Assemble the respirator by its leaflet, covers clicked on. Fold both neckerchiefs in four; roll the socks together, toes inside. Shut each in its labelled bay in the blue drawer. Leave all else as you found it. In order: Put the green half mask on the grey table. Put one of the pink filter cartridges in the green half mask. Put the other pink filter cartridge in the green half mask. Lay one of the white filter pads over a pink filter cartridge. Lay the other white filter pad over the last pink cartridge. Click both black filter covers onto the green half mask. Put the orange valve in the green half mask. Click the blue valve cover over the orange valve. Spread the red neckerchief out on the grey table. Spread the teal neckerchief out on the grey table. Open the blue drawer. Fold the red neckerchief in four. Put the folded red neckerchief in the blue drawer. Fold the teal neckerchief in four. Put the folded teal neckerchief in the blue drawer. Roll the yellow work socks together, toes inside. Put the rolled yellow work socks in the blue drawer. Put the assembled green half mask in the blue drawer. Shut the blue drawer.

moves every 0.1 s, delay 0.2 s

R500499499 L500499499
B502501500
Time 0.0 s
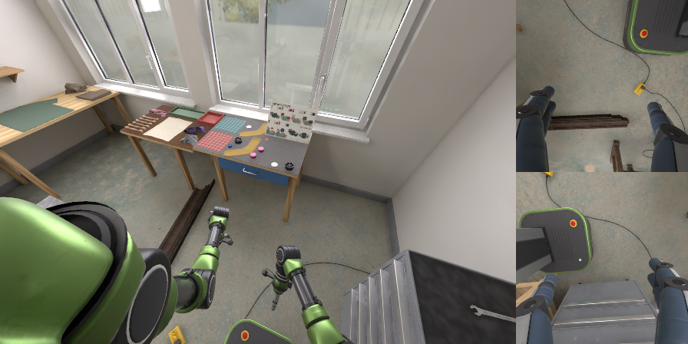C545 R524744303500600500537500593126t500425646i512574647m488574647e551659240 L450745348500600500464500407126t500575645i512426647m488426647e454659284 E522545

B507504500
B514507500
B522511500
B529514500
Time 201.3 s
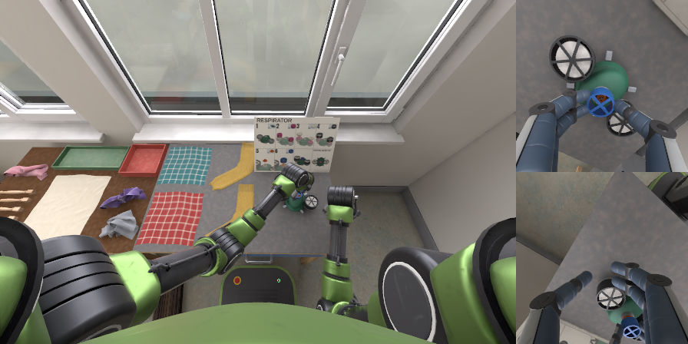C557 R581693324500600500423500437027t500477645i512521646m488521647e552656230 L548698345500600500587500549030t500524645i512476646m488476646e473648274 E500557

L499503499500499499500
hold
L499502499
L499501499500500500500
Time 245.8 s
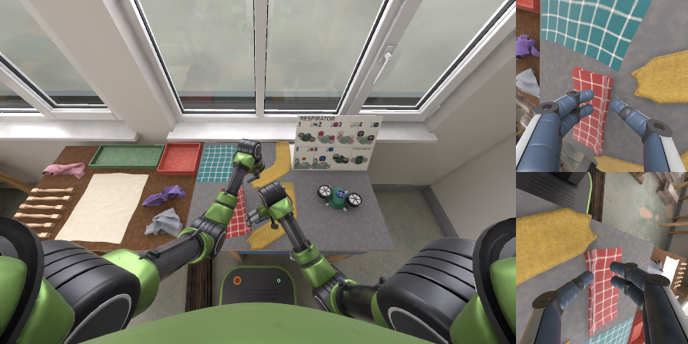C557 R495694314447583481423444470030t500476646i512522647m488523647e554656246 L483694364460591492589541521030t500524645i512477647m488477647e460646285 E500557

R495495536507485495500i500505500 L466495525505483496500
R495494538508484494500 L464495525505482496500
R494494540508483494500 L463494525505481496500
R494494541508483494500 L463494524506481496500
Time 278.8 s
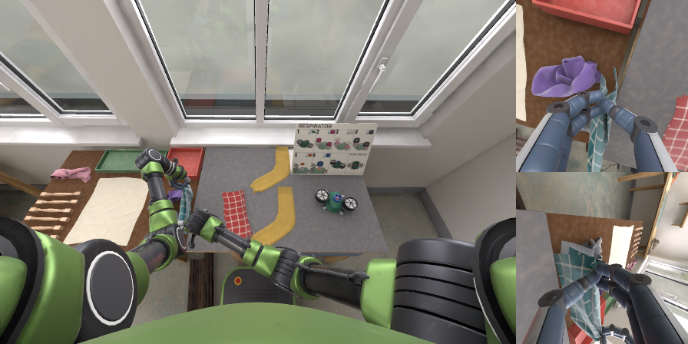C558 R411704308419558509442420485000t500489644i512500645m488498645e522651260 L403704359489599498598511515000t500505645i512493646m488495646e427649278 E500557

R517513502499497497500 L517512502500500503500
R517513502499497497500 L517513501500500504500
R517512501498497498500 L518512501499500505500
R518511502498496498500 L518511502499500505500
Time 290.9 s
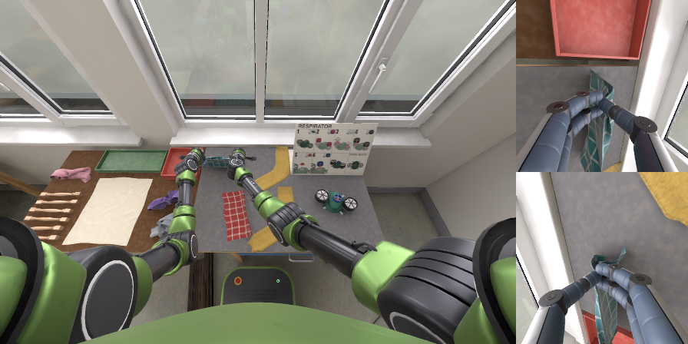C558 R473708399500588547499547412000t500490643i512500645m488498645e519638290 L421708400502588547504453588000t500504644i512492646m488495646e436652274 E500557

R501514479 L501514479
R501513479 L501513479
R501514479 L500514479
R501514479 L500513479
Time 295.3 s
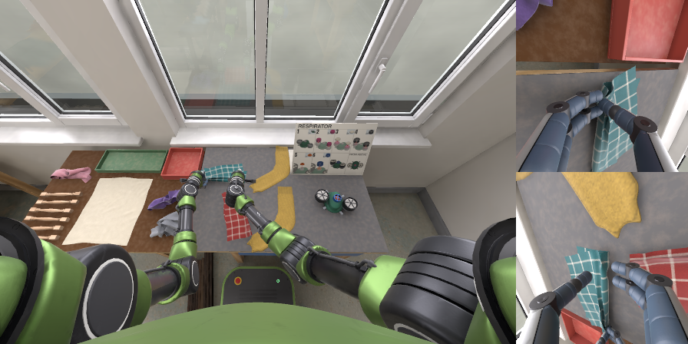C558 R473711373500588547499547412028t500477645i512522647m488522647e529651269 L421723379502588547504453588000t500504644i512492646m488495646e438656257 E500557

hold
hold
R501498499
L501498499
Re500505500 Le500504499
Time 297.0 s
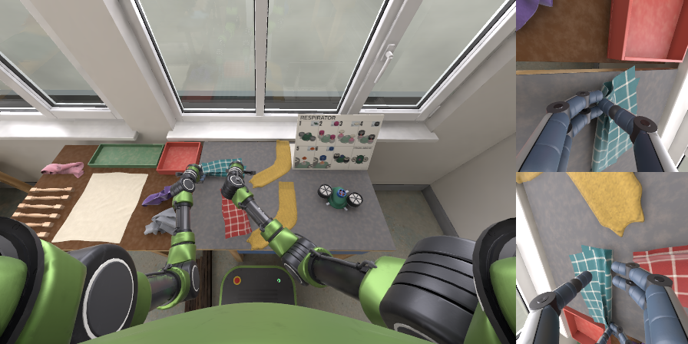C557 R477694374501588547499547412028t500477645i512522647m488522647e534654268 L425708380503588547504453588000t500504644i512492646m488495646e443659254 E500557

Re498526502 Le500527501
Re498526502 Le500527501
Re497526503 Le500527502
Re497525503 Le499527503
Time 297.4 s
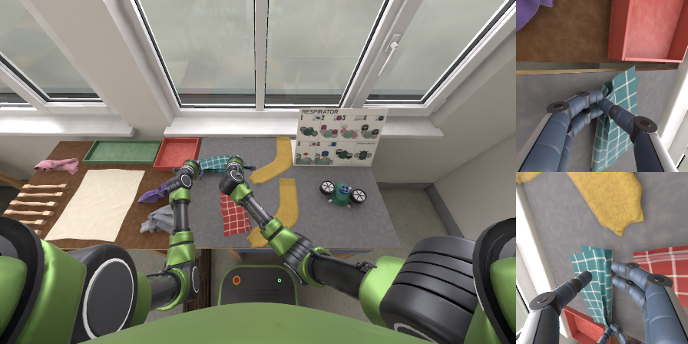C558 R478687372500588547499547412028t500477645i512522647m488522647e535655267 L426701377502588547504453588000t500504644i512492646m488495646e444661252 E500557

R501500499e497524503 Le499525503
Re497521503 L501500499e499522503
Re497518503 Le499519503
Re497515503 Le499516503
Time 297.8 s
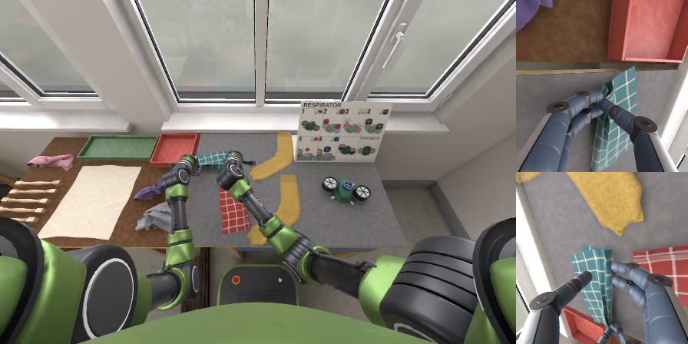C557 R477674376500588547500547412028t500477645i512522647m488522647e534651272 L425688381502588547503453588000t500504644i512492646m488495646e444656256 E500557

Re498512503 Le499513503
hold
R500500500e499506502 Le499506503
hold
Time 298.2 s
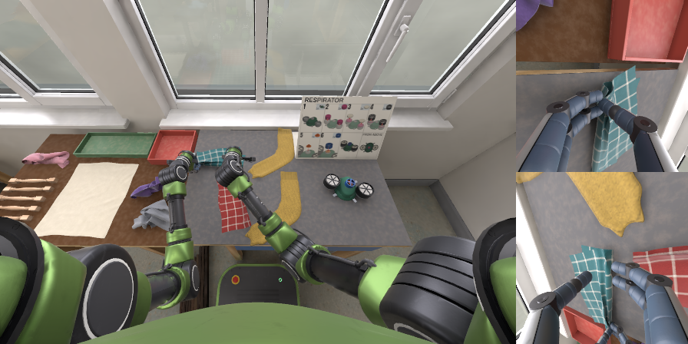C557 R478669373500588547499547412028t500477645i512522647m488522647e534650270 L426683378502588547503453588000t500504644i512492646m488495646e445656254 E500557

hold
R501500499
hold
hold
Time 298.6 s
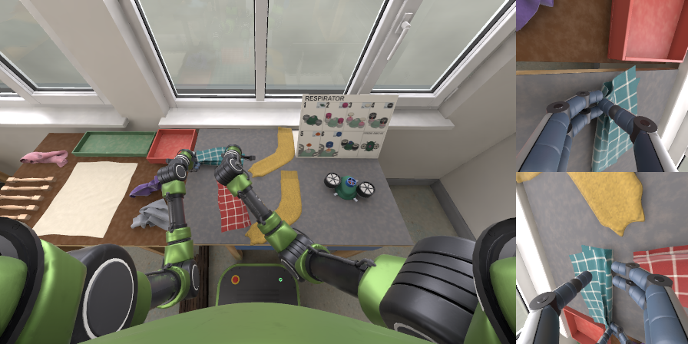C557 R476668373500588547500547412028t500477645i512522647m488522647e533650270 L425682378502588547503453588000t500504644i512492646m488495646e444656253 E500557

R501501502496500500500t500501500i500499500m500498500
R501503505492501500500t500506498i500495498m500494498
R501505509487501500500t500502499i500498499m500497499
R501507512483502501500t500507498i500494498m500494498
R501508513480502501500t500500501i500500501m500499500
R502508514478502501500t500504499i500497499m500496499
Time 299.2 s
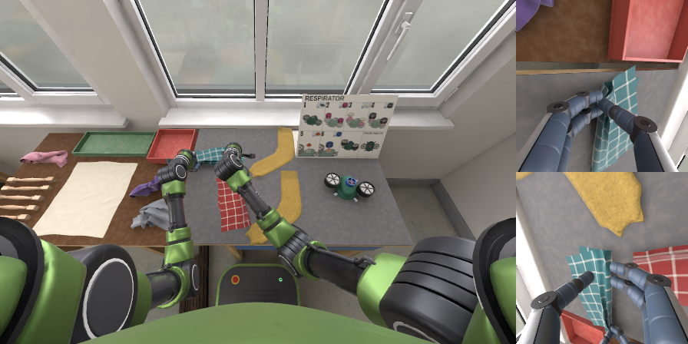C557 R476670375500593538499538407021t500481644i512519645m488518646e530647276 L425682378502588547503453588000t500504644i512492646m488495646e444656253 E500557

R501507513479501500500t500496502i500503502m500503502
R502506512481501501500i500502501m500504501
R501505510485501501500m500504501
R501503507489501501500
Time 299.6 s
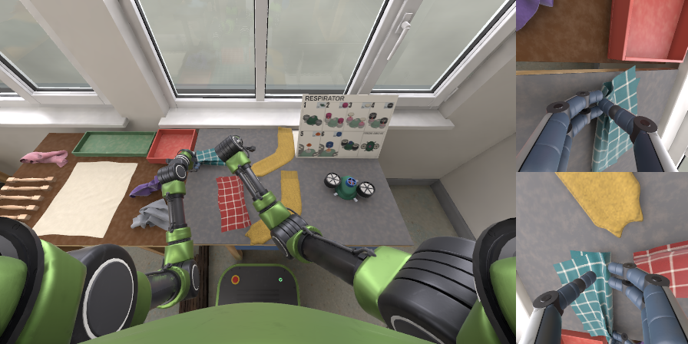C557 R476673379501599514497514401019t500482645i512518646m488517646e525640287 L425682378502588547503453588000t500504644i512492646m488495646e444656253 E500557

R501501504493500500500
R501500501
hold
hold
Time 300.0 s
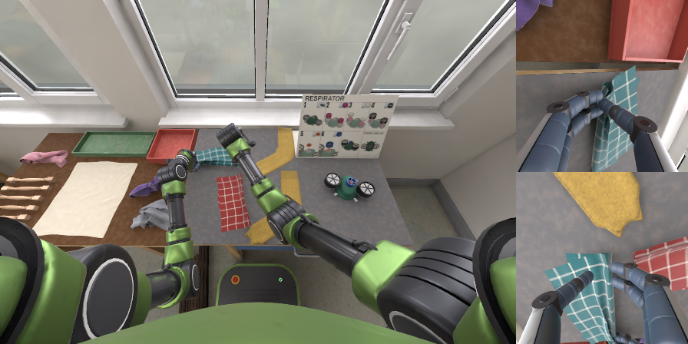C557 R477675381500600501496501400023t500479646i512519646m488520646e523636293 L425682377502588547503453588000t500504644i512492646m488495646e444656253 E500557

hold
R499502500
R496505500500499500500
R493508500500498501500
R492510500
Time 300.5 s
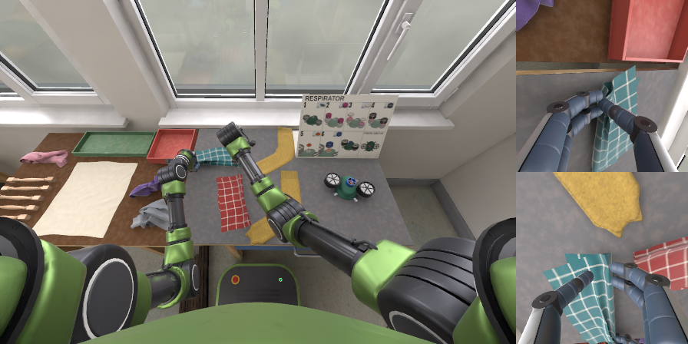C557 R476675381500600500496500400023t500479646i512519646m488520647e523636293 L425682377502588547503453588000t500504644i512492646m488495646e444656253 E500557

R493513500500498501500
R495514500
R497515499
R499514499
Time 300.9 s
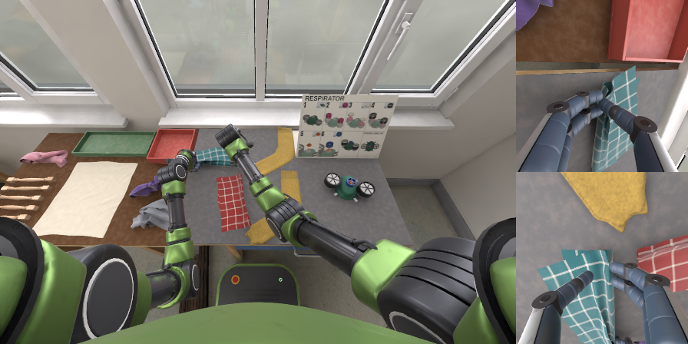C557 R474679382500600500499500400023t500479646i512519646m488520647e522635293 L425682377502588547503453588000t500504644i512492646m488495646e444656253 E500557

R500512499
R501508499
R501505499
hold
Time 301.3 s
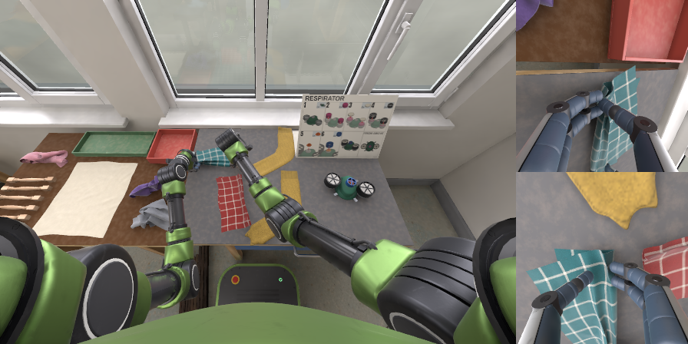C557 R473684382500600500499500400023t500479646i512519646m488520647e522635293 L425682377502588547503453588000t500504644i512492646m488495646e444656253 E500557

hold
hold
Rt500505500i500496500m500496500
Ri500495500m500495500
Rt500506500
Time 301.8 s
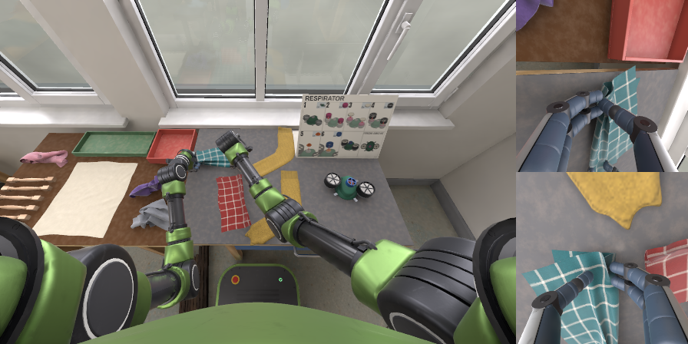C557 R473685382499600500499500400023t500479646i512519646m488520647e522635293 L425682377502588547503453588000t500504644i512492646m488495646e444656253 E500557

Rt500506500i500495500m500495500
Rt500505500i500495500m500495500
Rt500506500i500495500m500495500
Rt500506500i500495500m500495500
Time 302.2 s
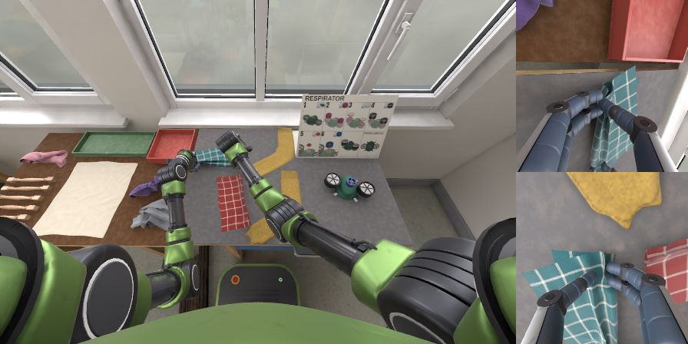C557 R473685382499600500499500400011t500486646i512514647m488515647e522635293 L425682377502588547503453588000t500504644i512492646m488495646e444656253 E500557

Rt500506500i500495500m500495500
Rt500506500i500495500m500495500
Rt500507500i500494500m500494500
Rt500506499i500494499m500494499
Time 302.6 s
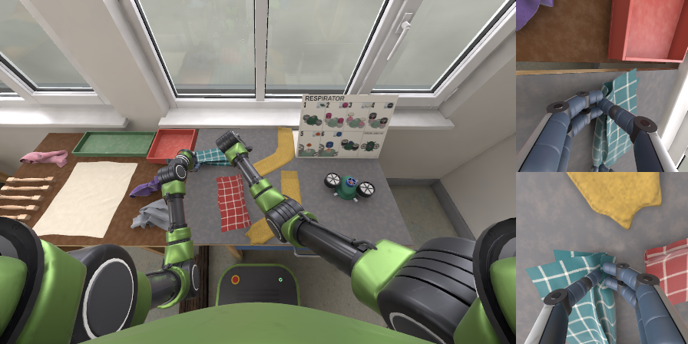C557 R473685382499600500499500400000t500492646i512509647m488510647e522635293 L425682377502588547503453588000t500504644i512492646m488495646e444656253 E500557

Ri500493499m500493499
Rt500503498i500493499m500492499
Rt500505498i500497499m500497499
Rt500513494i500491496m500491496
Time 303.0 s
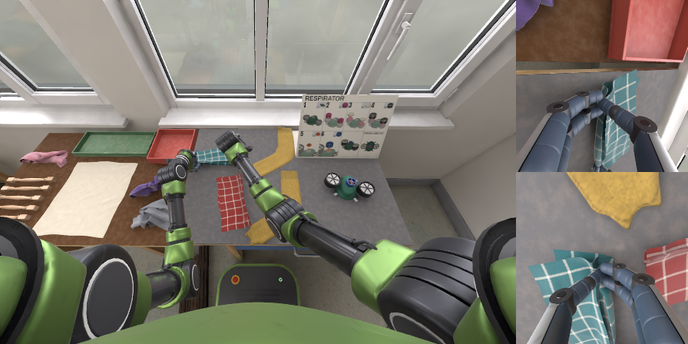C557 R473685382499600500499500400000t500495647i512505648m488507648e522635293 L425682377502588547503453588000t500504644i512492646m488495646e444656253 E500557

Rt500520489i500486492m500486492
Rt500524486i500482490m500481490
hold
hold
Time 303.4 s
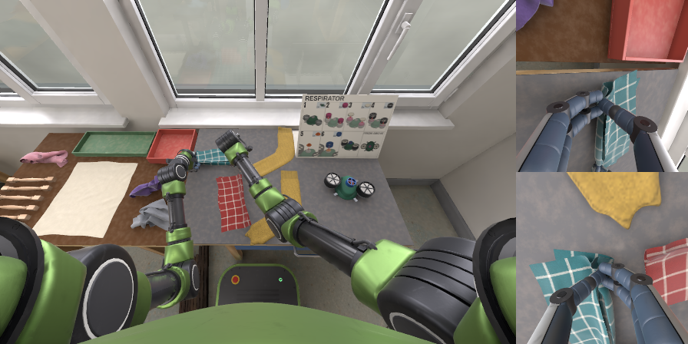C557 R473685382499600500499500400000t500498645i512504647m488506647e522635293 L425682377502588547503453588000t500504644i512492646m488495646e444656253 E500557

hold
Rt500520488
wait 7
R502499500501500500500 L501497501499500500500
R502496500502499500500 L501495502497499500500
R501493501504499499500 L501493503496499500500
R501490501505500499500 L501491504495499500500
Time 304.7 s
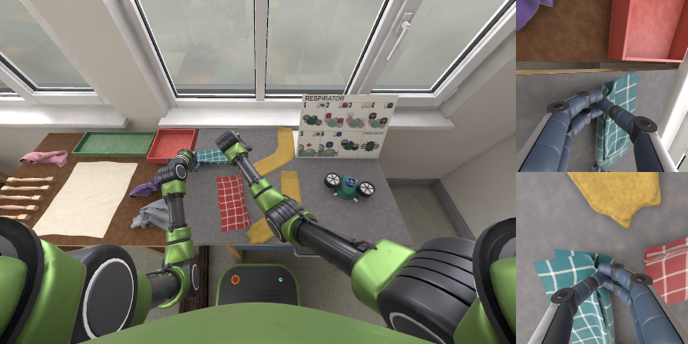C557 R473684382499600501500501400000t500500645i512503647m488505647e523635293 L425681378502589545502455589000t500504644i512492646m488495646e444656254 E500557

R501488501505500500500 L501490504494499501500
R501487501505500500500 L501489505493499501500
R501487501505500500500 L501489505493499500500
R501487502505500500500 L500489505493499500500
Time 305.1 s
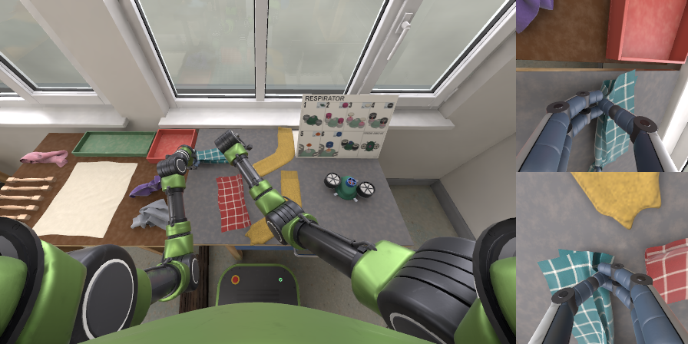C557 R473681383500600506500506400000t500501644i512503647m488504647e523637291 L425679379501592539502461592000t500504644i512492646m488495646e443655259 E500557

R501487502506500500500 L500489505493499500500
R500487502506500500500 L501489505494499501500
R500488501505500500500 L501490504494499501500
R500489501504500499500 L501490504495499500500
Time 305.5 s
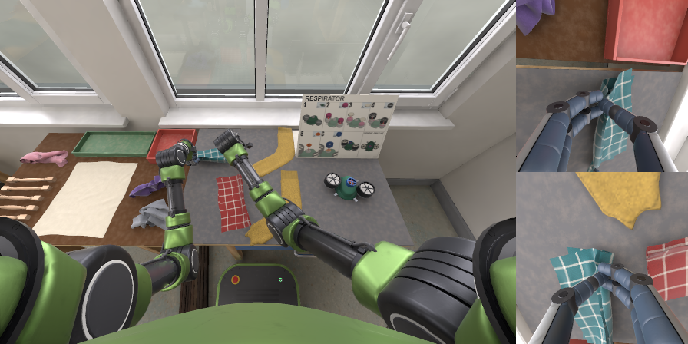C557 R473677384500599513500513401000t500501644i512503647m488504647e523638290 L425676381500595532501468595000t500504644i512492646m488495646e442654266 E500557

R501491501503499499500 L501492503495499500500
R501493500503499500500 L501493503
hold
R501498499t500494501i500501500m500501500 L501497500499500500500
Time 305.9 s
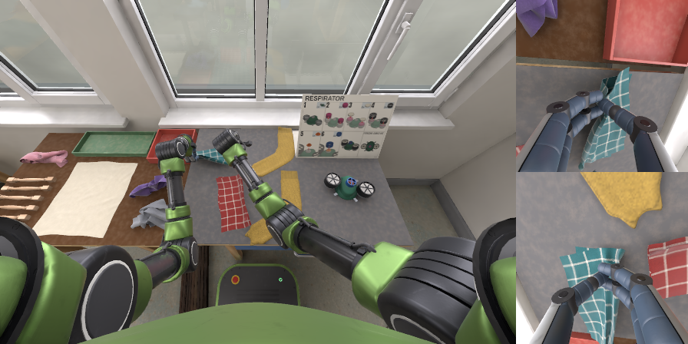C557 R473673384501599517501517401000t500501644i512503647m488504647e523638289 L425673382500596526500474596000t500504644i512492646m488495646e441652270 E500557

hold
hold
Rt500505497i500494497m500494497
Rt500508496i500493497m500492497
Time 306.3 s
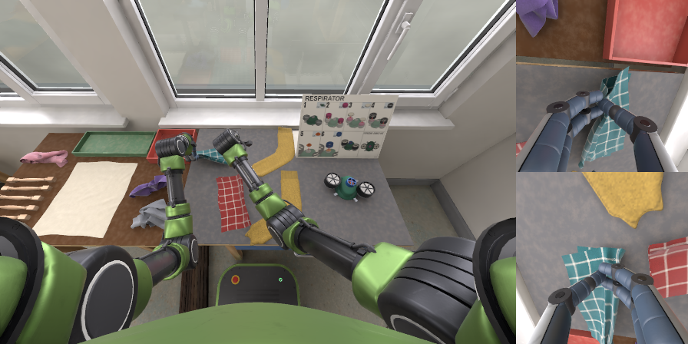C557 R473673384500598518501518402000t500496645i512504647m488504647e523638289 L425673383500597525500475597000t500504644i512492646m488495646e441652271 E500557

Rt500505498i500495498m500495498
Rt500500501i500499500m500499500
hold
Ri500499500
Rt500499500i500501500m500501500
hold
hold
Ri500499499m500499499
Rt500501499i500498499m500498499
hold
Rt500502499
Ri500498499m500498499
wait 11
Rt500501500
hold
hold
Ri500499500
hold
hold
Rt500500499m500499500
hold
hold
Rt500502500m500498499
Ri500498499m500498499
R501500503499500500500t500499500i500501499m500501499
R501502509497499500500t500491500i500509500m500509500
R502504516495497500500t500483501i500516501m500516501
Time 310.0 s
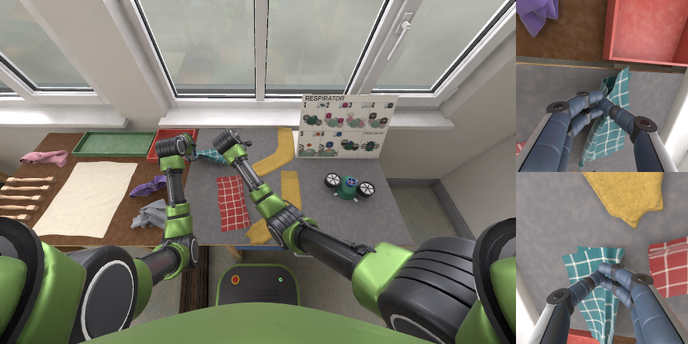C557 R473673384500598518501518402000t500496645i512504646m488504646e523638289 L425673383500597525500475597000t500504644i512492646m488495646e441652271 E500557

R502506522494496500500t500483501i500516501m500516501
R503507526492495500500t500490500
R502508529492495500500t500496500
R502507527492495500500
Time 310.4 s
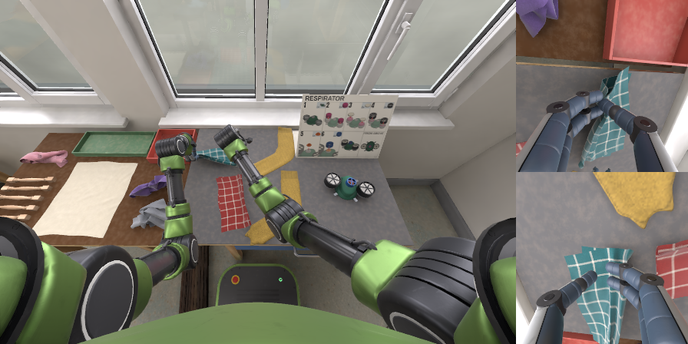C557 R473675390500599512504512401021t500480646i512518647m488518647e522633296 L425673383500597525500475597000t500504644i512492646m488495646e441652271 E500557

R502507525493496500500
R502505520494496500500
R502503516495497500500
R502502510
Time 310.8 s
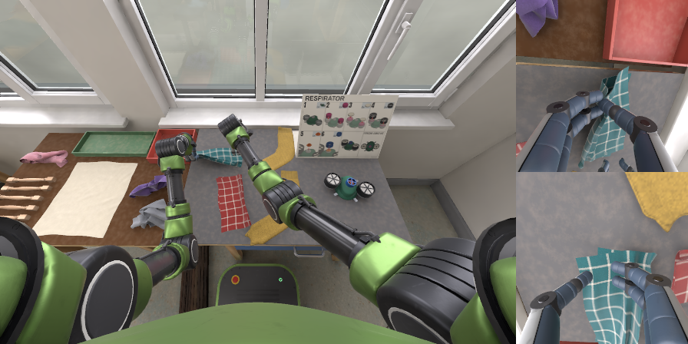C557 R473678399501600502509502400026t500478645i512521647m488521647e519621307 L425673382500597525500475597000t500504644i512492646m488495646e441652271 E500557

hold
hold
hold
hold
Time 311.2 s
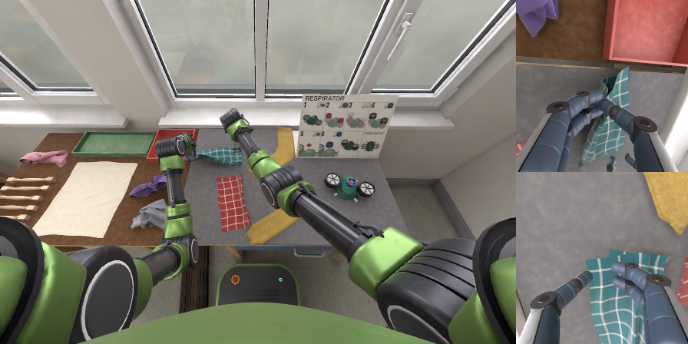C557 R474679403501600498512498401026t500478645i512521647m488521647e518616311 L425673382500597525500475597000t500504644i512492646m488495646e441652271 E500557

R500504499499500500500
R500509500
R499512500498499501500
R500513499498499501500
R500508499
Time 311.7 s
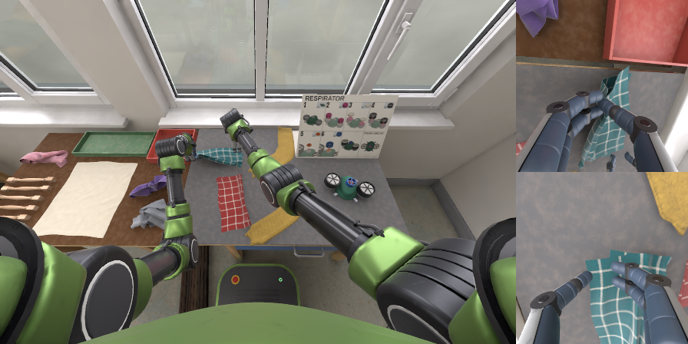C557 R473681403501600497512497401027t500478645i512521647m488521647e518614312 L425673382500597525500475597000t500504644i512492646m488495646e441652271 E500557

L501499499
hold
hold
hold
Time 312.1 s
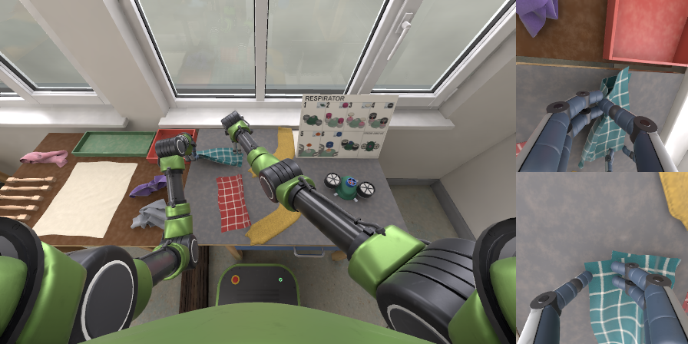C557 R473684403500600496513496401027t500478645i512521647m488521647e517612313 L425673382500597525500475597000t500504644i512492646m488495646e441652271 E500557

hold
hold
R502499498
hold
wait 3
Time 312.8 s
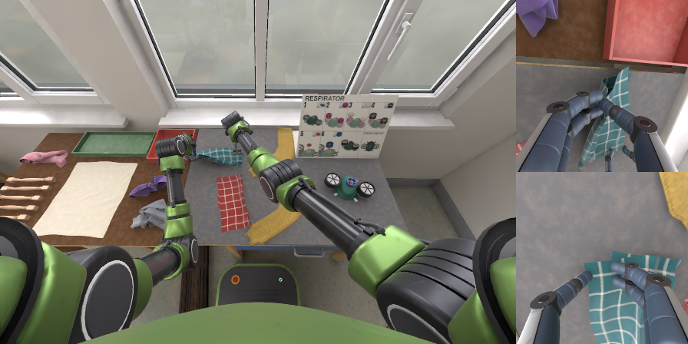C557 R473684403500600496513496401027t500478645i512521647m488521647e517612313 L425673382500597525500475597000t500504644i512492646m488495646e441652271 E500557

R501500498
R501501498
R501503498
R501503498
R501504498
hold
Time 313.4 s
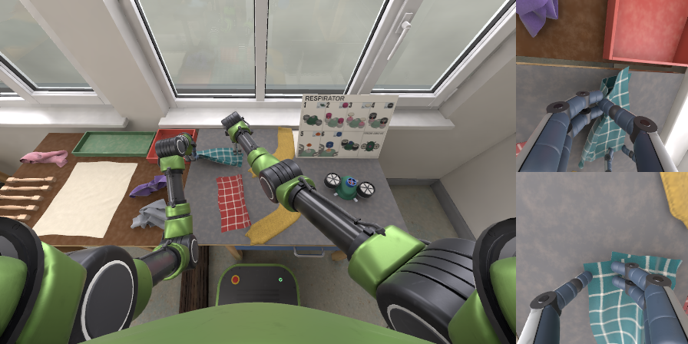C557 R473685403500600496513496401026t500478645i512521647m488521647e517612313 L425673382500597525500475597000t500504644i512492646m488495646e441652271 E500557

hold
hold
Rt500499501
Rt500498501
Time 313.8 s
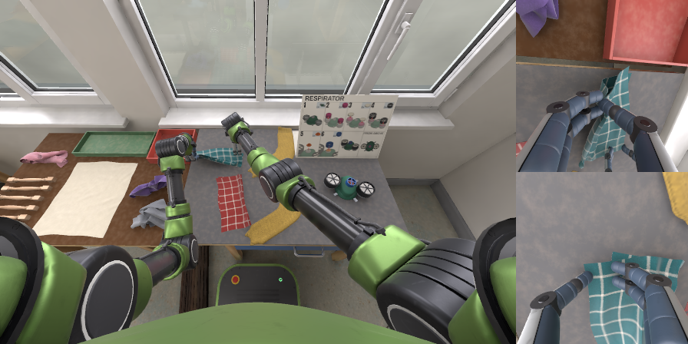C557 R473685404500600496513497401026t500479645i512522647m488522647e517612314 L425673383500597525500475597000t500504644i512492646m488495646e441652271 E500557

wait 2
Rt500504501i500494500m500494500
R502503497500500500500
R502504497501500500500t500505500m500494499
Rt500505500i500494500m500494500
R502503496t500505500i500494500m500494500
Rt500505500
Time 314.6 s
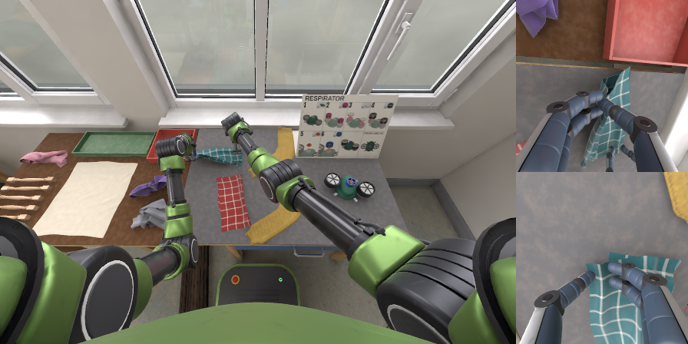C557 R473685404500600498513498401016t500483645i512516647m488516647e517613313 L425673383500597525500475597000t500504644i512492646m488495646e441652271 E500557

Rt500505500i500495500m500494500
R501504498t500505500i500495500m500495500
Rt500504500i500495500m500495500
R502503498t500504500i500495500m500495500
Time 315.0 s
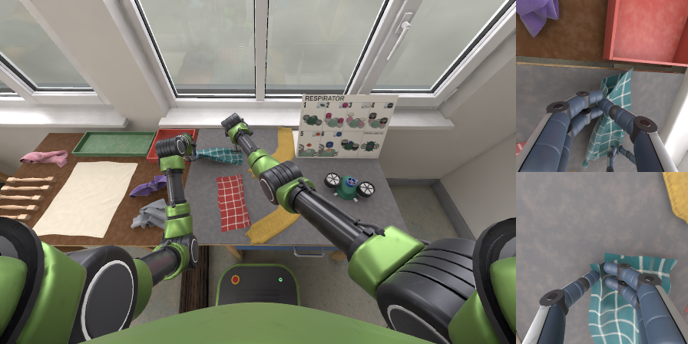C557 R473685403500600498513498401002t500490645i512509646m488509647e517613313 L425673383500597525500475597000t500504644i512492646m488495646e441652272 E500557

R502503498t500504500i500495500m500495500
Rt500505500i500495500m500495500
Rt500500499i500495500m500499500
Rt500506497i500495498m500494497
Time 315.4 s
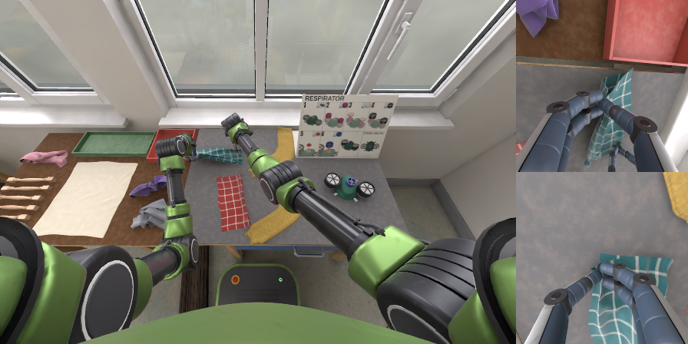C557 R473685403500600498513498401000t500492646i512505647m488506647e517613313 L425673383500597525500475597000t500504644i512492646m488495646e441652272 E500557

Rt500515493i500489495m500488495
Rt500522489i500484492m500483492
R502503498t500523487i500483491m500482491
hold
Rt500522488
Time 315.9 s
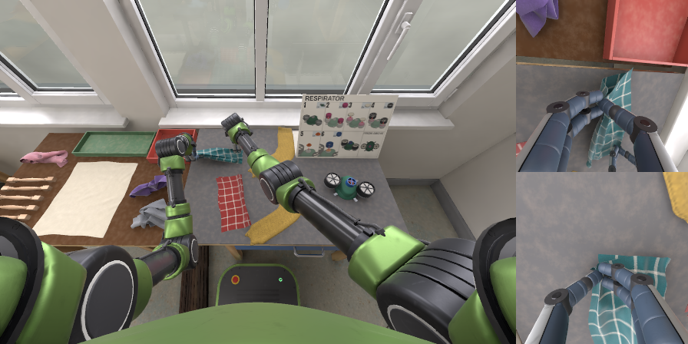C557 R473685403500600498513498401000t500493646i512503647m488505647e517613313 L425673383500597525500475597000t500504644i512492646m488495646e441652272 E500557

hold
hold
R502503498
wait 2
R502501496500501500500
R503498494500502500500
R503494492501503500500
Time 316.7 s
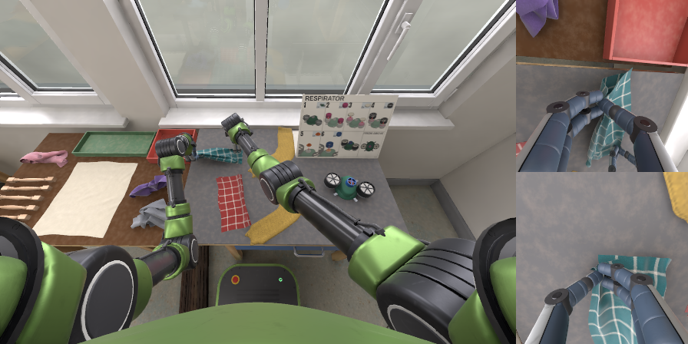C557 R473685403500600498513498401000t500493645i512503646m488505647e517614313 L425673383500597525500475597000t500504644i512492646m488495646e441652271 E500557

R504490491501504500500
R504486490502504500500
R504485490501504500500
R503488491501503499500
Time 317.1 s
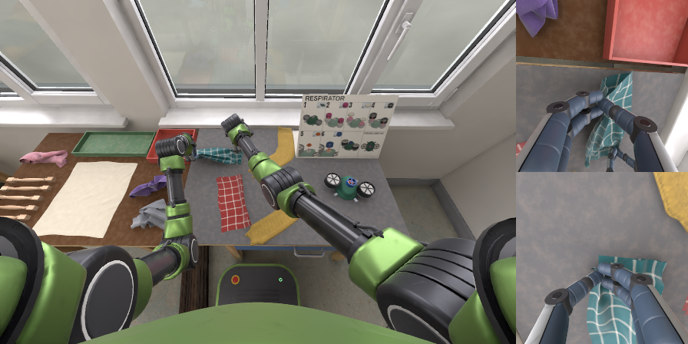C557 R474683401500600498509499400000t500493645i512503646m488505647e519619308 L425673382500597525500475597000t500504644i512492646m488495646e441652271 E500557

R503491494
R502495496500502500500
R501497497500501500500
R501498498
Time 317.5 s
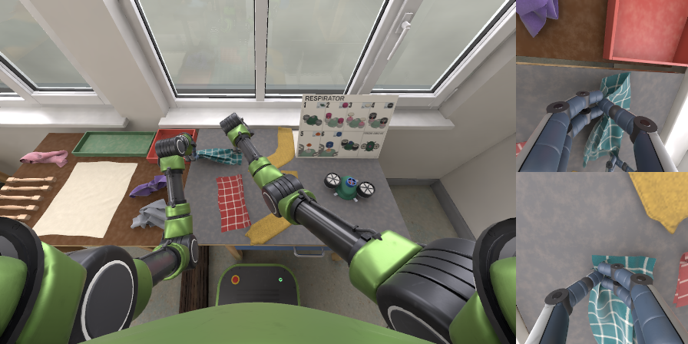C557 R475680399500600500506500400000t500493645i512503646m488505647e520622306 L425673382500597525500475597000t500504644i512492646m488495646e441652271 E500557

hold
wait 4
R500499500
hold
hold
